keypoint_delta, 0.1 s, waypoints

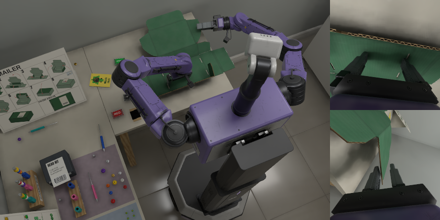R 181 1420 1097, -99 13 -6, -9 -88 -46, 30. L 71 1504 836, -6 99 16, -93 0 -37, 94. Base. Camera 2321, 0 91 40, 100 0 0

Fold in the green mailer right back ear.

R542496505500500499500500498 L500511501494499497502501501 B500500499
